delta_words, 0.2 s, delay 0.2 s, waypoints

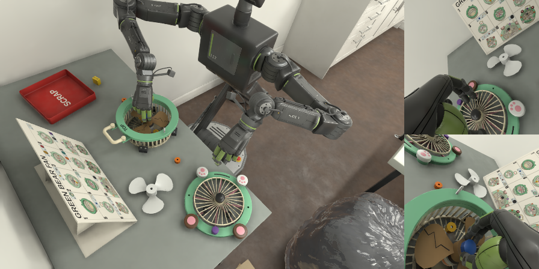R -128 866 743, -1 100 2, -1 2 -100, 19, tips 17 30 124, 24 64 125, 6 64 125, -10 41 58, -22 41 53. L 169 765 502, 0 100 0, 68 0 73, 54, tips 15 -12 124, 24 -81 125, 6 -81 125, -10 -40 66, -21 -39 60. Base. Camera 962, 9 79 60, 99 -12 0

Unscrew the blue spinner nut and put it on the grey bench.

R down 2 ccw 17 tipright 1 close 15t499524491i498486495m499490496r500500500l500500499 L up 1 tipaway 0t500500500i500499500m500500500r500500500l500500500 B500500500
